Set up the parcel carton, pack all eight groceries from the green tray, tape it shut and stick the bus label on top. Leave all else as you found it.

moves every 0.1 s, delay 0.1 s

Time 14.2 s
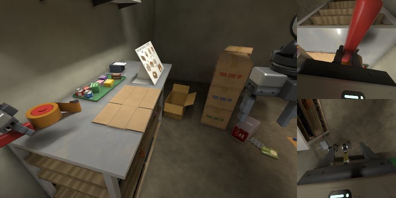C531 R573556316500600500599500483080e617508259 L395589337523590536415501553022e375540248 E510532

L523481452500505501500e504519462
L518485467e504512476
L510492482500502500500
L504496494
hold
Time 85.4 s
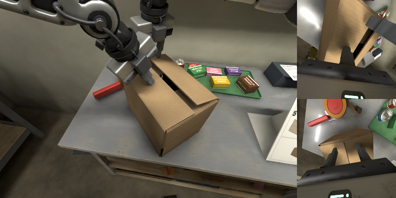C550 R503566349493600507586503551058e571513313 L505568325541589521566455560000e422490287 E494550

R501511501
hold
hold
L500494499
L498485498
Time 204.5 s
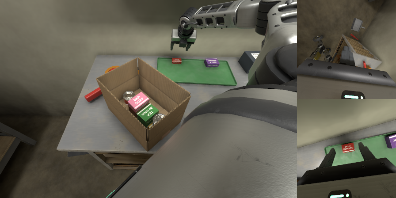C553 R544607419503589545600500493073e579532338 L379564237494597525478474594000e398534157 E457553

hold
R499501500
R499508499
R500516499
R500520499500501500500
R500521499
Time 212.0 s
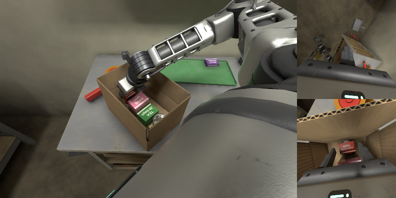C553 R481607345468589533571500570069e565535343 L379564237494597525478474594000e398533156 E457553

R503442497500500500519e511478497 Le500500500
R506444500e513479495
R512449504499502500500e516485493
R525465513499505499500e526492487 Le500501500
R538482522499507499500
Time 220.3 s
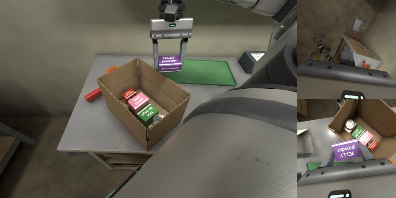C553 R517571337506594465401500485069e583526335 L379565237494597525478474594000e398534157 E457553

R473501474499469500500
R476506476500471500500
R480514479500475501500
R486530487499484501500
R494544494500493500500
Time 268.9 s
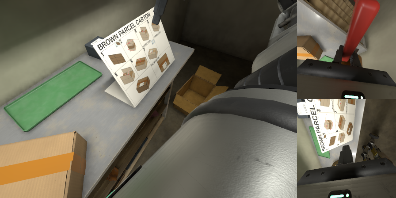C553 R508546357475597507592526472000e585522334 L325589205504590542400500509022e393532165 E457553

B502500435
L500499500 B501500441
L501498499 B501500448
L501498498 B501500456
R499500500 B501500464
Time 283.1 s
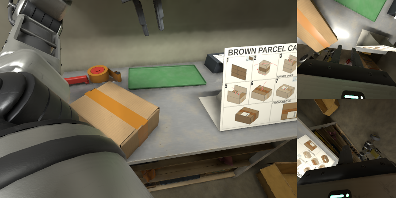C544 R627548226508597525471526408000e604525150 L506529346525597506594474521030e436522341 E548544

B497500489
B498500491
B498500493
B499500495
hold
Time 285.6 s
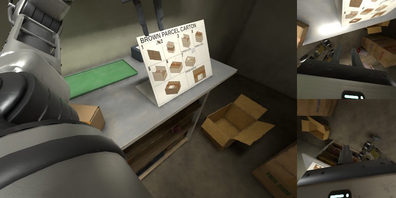C544 R627548226508597525471526408000e602525148 L506529346526596506594474521030e434522339 E548544

B558499491
B563499490
B566500490
B567500489
B567499490
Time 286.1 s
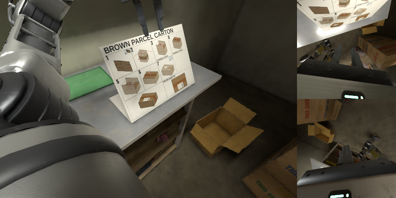C544 R627548226508597525471526408000e601525147 L506529346525597506594474521030e433522338 E548544

B566499490
B563499490
B558500491
B552500492
B546500493
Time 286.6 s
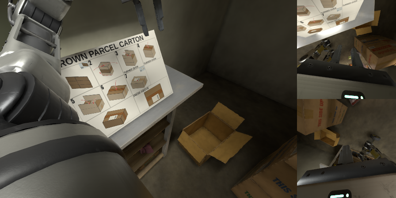C544 R627548226507597525471526408000e601525147 L506529346525597506594474521030e434522339 E548544

B538499494
B529500495
B520500497
B510500498
B502500503
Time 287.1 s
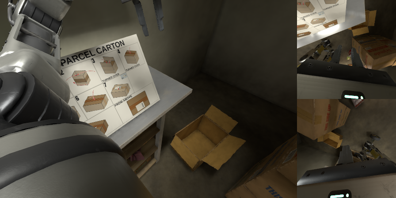C544 R627548226507597525471526408000e603525149 L506529346525597505594474521030e436522340 E548544

L499499499 B497500512
B496500524
L499500501 B495500535
R500500501 B493500545
R499500501 L499500500 B491499555
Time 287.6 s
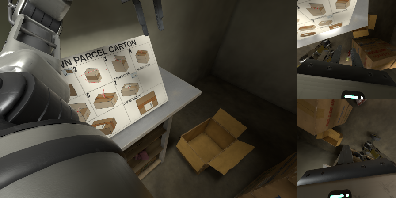C544 R627548226507597525471526408000e602525147 L506529346525597506594474521030e439522342 E548544

B490499563
R500500501 B490499569
L499500500 B489499573
B488499576
B487500577
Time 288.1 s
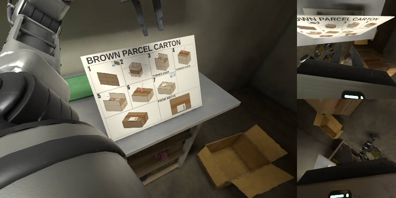C544 R627548226507597525471526408000e602525147 L505529346525597506594474521030e440522343 E548544

B488500577
B488499574
B489499569
B490499562
B491499554
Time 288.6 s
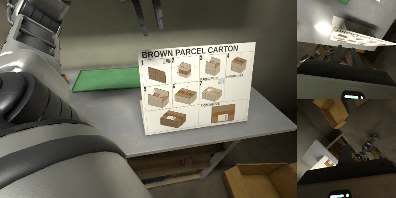C544 R627548226507597525471526408000e602525147 L506529346526596506594474521030e439522343 E548544

L501500500 B493500545
R500500499 B495500535
B496500524
R501500499 L502500500 B498500512
R501500498
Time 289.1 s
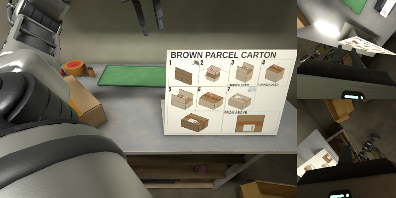C544 R627548226508597525471526408000e603525149 L506529346526597506594474521030e437522341 E548544

hold
hold
R499500500
hold
hold
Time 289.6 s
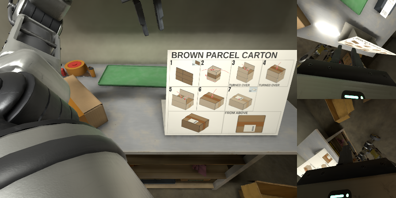C544 R627548226508597525471526408000e603525149 L506529346525597506594474521030e437522341 E548544

L501501501500500499500
L506504509499502495500
L513509520498504489500
L523517534497507480500
L532524545498509473500
L538528550499508470500
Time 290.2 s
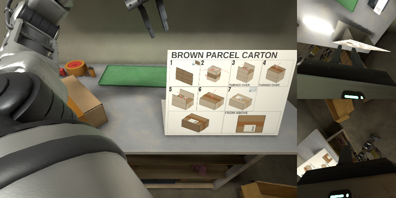C544 R627548226508597525471526408000e603525149 L512533354542591501590459517030e432526339 E548544

L541530550500505469500
L543531549502502469500
L544532547504499470500
L545534545506494472500
L545536544507489473500
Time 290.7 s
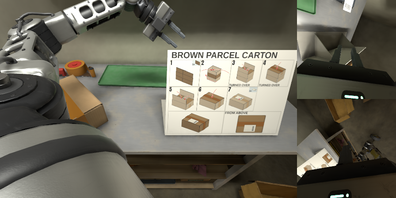C544 R627548226508597525471526408000e603525149 L534550380583555496555417509030e432533339 E548544

L545537541508485475500
L543537537508482479500
L533531527506482485500
L520522517504486490500
L509510508503492495500
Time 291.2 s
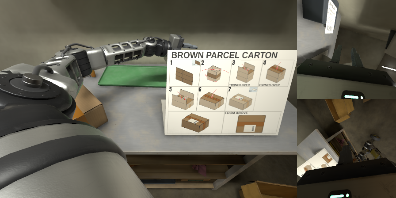C544 R627548226508597525471526408000e603525149 L556568400595517525516401505030e448553342 E548544

hold
hold
L501500500
hold
L500501500
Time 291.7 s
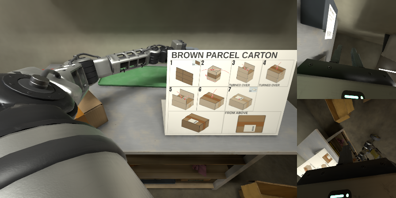C544 R627548226508597525471526408000e603525149 L559571403594512532512401503030e450558341 E548544

L500507500
L501514500
L502525500
L502533501500499500500
L503536501
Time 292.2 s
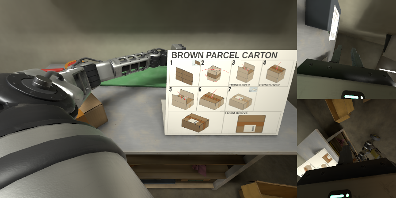C544 R627548226508597525471526408000e603525149 L559577403594512532512401503030e452562340 E548544

L505532502
L509522503
L514513504
L517506505
L518503506
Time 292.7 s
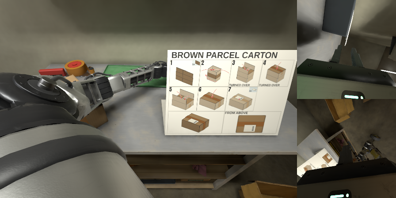C544 R627548226508597525471526408000e603525149 L563591404594512532512401503030e462571336 E548544

L517502506
L516502505
L513501504
L509501504
hold
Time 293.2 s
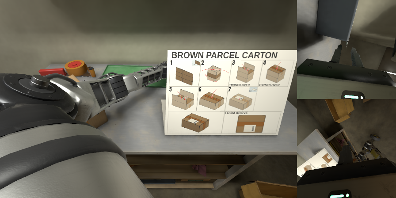C544 R627548226508597525471526408000e603525149 L572593407594512532512401504030e474570336 E548544

L501500500
hold
L500500500500500500470
hold
L500500500
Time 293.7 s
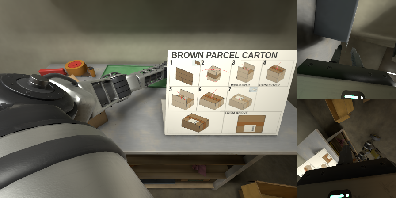C544 R627548226508597525471526408000e603525149 L573593408594512532512401503028e476570336 E548544

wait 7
L500501501
hold
hold
L500497501
L500492501
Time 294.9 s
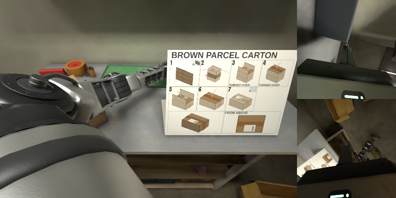C544 R627548226508597525471526408000e603525149 L573593408594512532511401503000e476570336 E548544

L500483501
L500478501
L500475500
L500476499
L500481500
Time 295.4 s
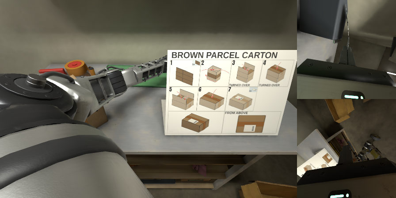C544 R627548226508597525471526408000e603525149 L573584408594512532512401504000e472566339 E548544

L500488500
L500494499
L500498500
hold
hold
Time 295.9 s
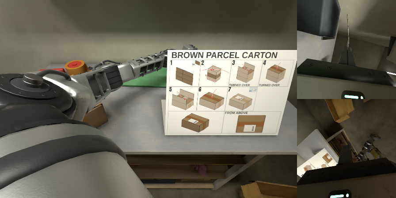C544 R627548226508597525471526408000e603525149 L573578408594512532512401504000e469563341 E548544

hold
hold
hold
L500499500
hold
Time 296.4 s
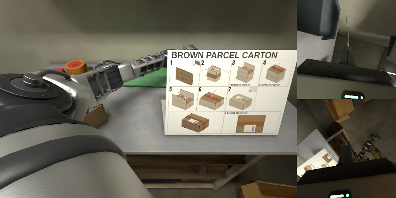C544 R627548226508597525471526408000e603525149 L573578408594512532512401504000e469563341 E548544

hold
hold
L502493495500503500500
L504483489500507499500
L506471482501513499500
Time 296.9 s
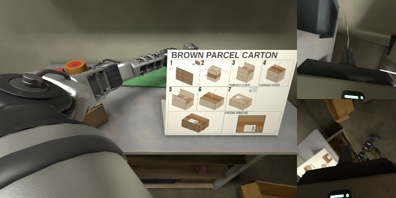C544 R627548226508597525471526408000e603525149 L574576406595512529511401503000e469562341 E548544

L506463476502517499500
L503461471501518501500e494476509
L499463471500518504500
L495470479500514505500
L494481488500509504500
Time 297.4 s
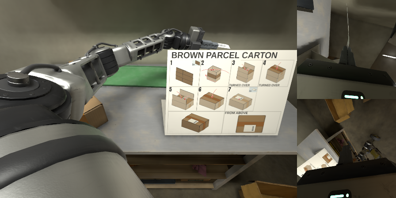C544 R627548226508597525471526408000e603525149 L575556393599514500514401498000e467551345 E548544

L496492495499504503500
L499497499
L501500499500501500500
hold
L500500500
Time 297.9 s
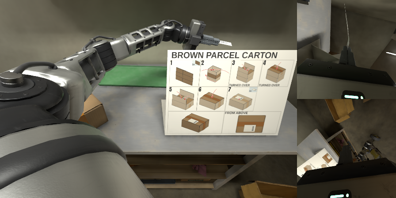C544 R627548226508597525471526408000e603525149 L574553391598518493517402498000e466547346 E548544

hold
B495500507
B486500518
B475499531
R498499500 L497499500 B466499543
L497499501500499500500 B458498554
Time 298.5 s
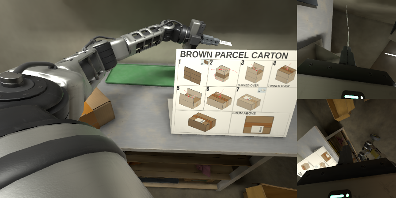C544 R627549226507597525471526408000e603525149 L574553391598518494517402498000e466547346 E548544

B452497562
R499499500 B447497569
B444496573
B442496575
L500500499 B443496574
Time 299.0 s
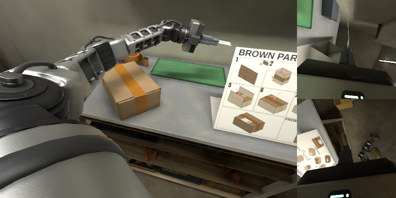C544 R627548226507597525471526408000e604525149 L573553391598517494517402498000e465547346 E548544

B445496571
B449497566
B455497559
L501500500 B463498549
B471499538
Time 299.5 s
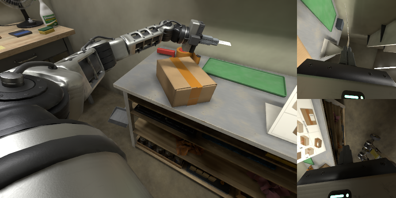C544 R627548226508597525471526408000e604525149 L573553391598517494517402498000e466547346 E548544

L503501500 B480500526
R501501500 B490500514
R501501499 L503501499 B501500508
B514500515
R501500501 L501501501 B527501530
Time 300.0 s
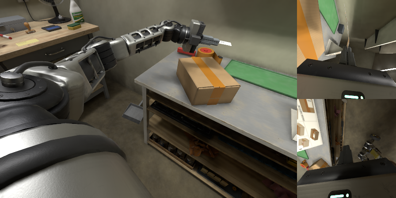C544 R627548226508597525471526408000e604525149 L574553391598517494517402498000e466547347 E548544

R501500503 L499502503 B538502546
L499502503 B548502557
B554503565
R501501501 L500500501 B558504570
R500500502 B558504570
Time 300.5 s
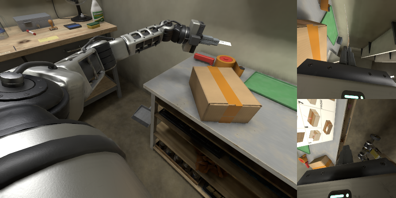C544 R627548226508597525471526408000e603525150 L573553391598518494517402498000e465547347 E548544

B555503566
L500500499 B549503559
B540502549
B529502536
R499500498 L500499498 B517501521
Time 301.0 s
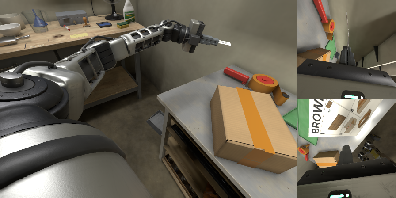C544 R627548226507597525471526408000e603525149 L573553391598518494518402498000e465547346 E548544

R499499497 L501498498
R499499497
hold
R500500500
hold
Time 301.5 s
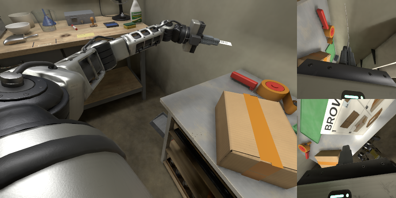C544 R627548226508597525471526408000e603525149 L574553391598517494517402498000e466547347 E548544

hold
hold
E494500
E474499
E443497
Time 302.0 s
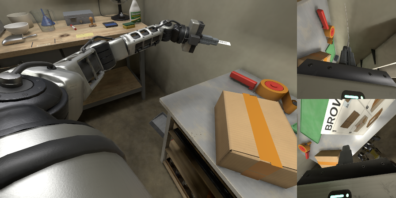C544 R627548227507597525472526407000e604525150 L571553392598518496517402498000e464547346 E547544

E410494
E384493
E372492
E376492
E396493
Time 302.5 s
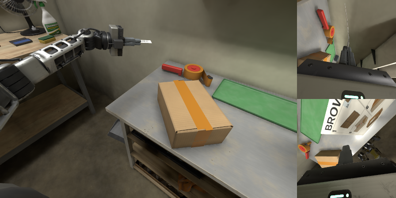C542 R612549291494597525523526406000e631526213 L480554404587518546516402507000e411548310 E516542

E429496
hold
hold
hold
hold
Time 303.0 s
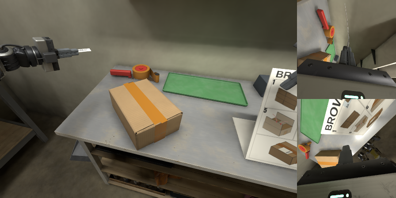C541 R588549321486597522551526418000e631526253 L428554388568518571513402512000e391548277 E498541

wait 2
R498500500500499500528 L501501499
R489502503499496500500 L508503493501501498500
R477505507499491499500 L514506483502502496500
R460509513498483498500 L515509466504504493500
R445512517497477497500 L512509449506505491500
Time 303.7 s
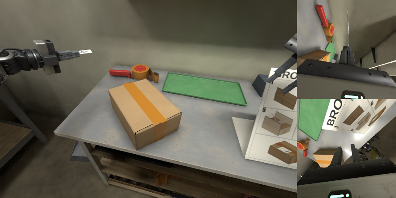C541 R583550322485597520557525422028e629525257 L431555385570515570510401510000e389550274 E498541

R437512519497475497500 L504507439505504492500
R437512519498474497500e467492552 L496504435504504494500
R441511518498475497500e463492548 L495502435503503496500e478485445
R445510517498477496500e460494543 L498502438502502498500e480466450
R445511518499477496500e455496540 L511504444500501500500e485455460
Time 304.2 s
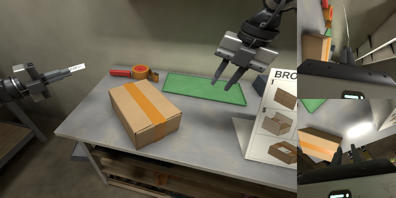C541 R551557332485599507587517454028e613521284 L433559353575500566499400502000e377553246 E498541

R442511519500476497500 L526506450499499502500
R440512520500475497500 L542511463498498505500
R440514520500474496500 L555515478496498506500
R439515521501474495500 L561516491496498505500
R439515521501474496500 L563515500497498505500
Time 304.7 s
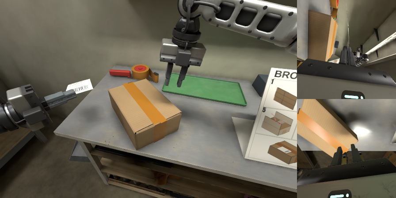C541 R519563342491600499600509499028e584520304 L450564330573507568504400506000e373539234 E498541

R443516521502475496500 L561513506498498505500
R448516520502478497500 L557512509498498504500e528552538
R454515517502481497500 L551511509498499503500
R464512514502485498500 L540509508499499503500
R476508510502489499500 L528506507
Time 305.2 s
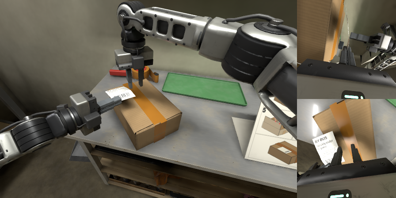C541 R488572352499600498591502542028e545523308 L482571333570515570511401511000e385568252 E498541

R490503506 L514503504499499501500
R498501503
R501500502501500500500 L500500500500500500500
hold
hold
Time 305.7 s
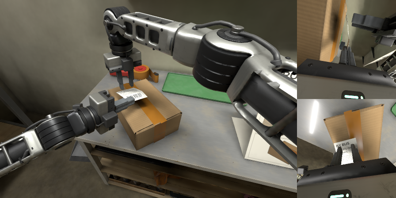C541 R482574354500600500586500551028e534524305 L490573334569517570513402511000e392574257 E498541

L500500501
hold
L500502500
R500500499 L500505500
L499509499
R499500499 L499512499
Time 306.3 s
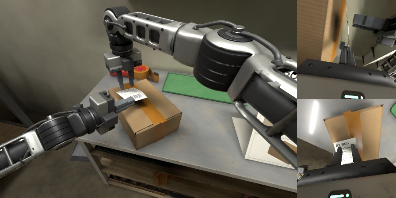C541 R482574354500600500586500551028e535524305 L489574334569517570513402511000e392574257 E498541

R498500498 L499514499
L499514498
R499500499 L499512499
L499508499
R500504499 L500504499
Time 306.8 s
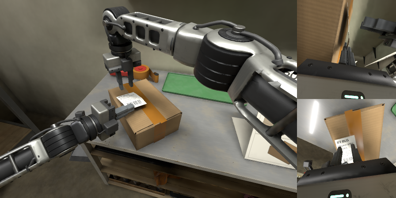C541 R481574354500600500586500551028e535524305 L489581334569517570513402511000e392577253 E498541

R500511500 L500502500
R500519500
R500525500
R500524500
R500518500
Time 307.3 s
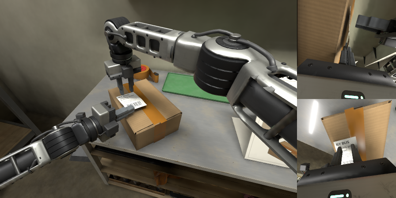C541 R481582354500600500586500551028e535528306 L489582334569517570513402511000e393577253 E498541

R500511500
R500506500
R500504500
hold
hold
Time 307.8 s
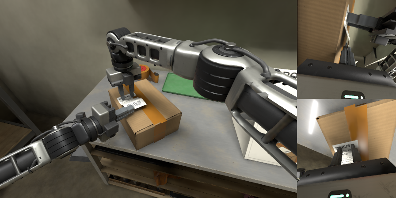C541 R481587354500600500586500551028e535531306 L489582334569517570513402511000e393577253 E498541

L500500500500500500513
hold
hold
hold
hold
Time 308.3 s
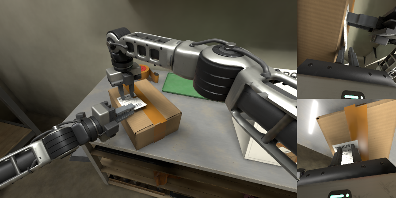C541 R481587354500600500586500551028e535531306 L489582334569517570513402511013e393577253 E498541

hold
L499500500
L497500497
L494499494
L489497490
L486496487
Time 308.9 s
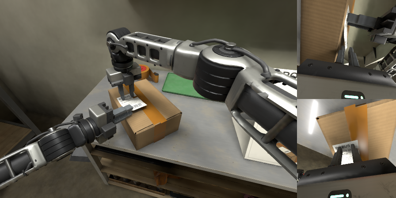C541 R481587354500600500586500551028e535531306 L487581332569517570513402511013e391577251 E498541

L486497486
L487497487
L490498490
L494498494
hold
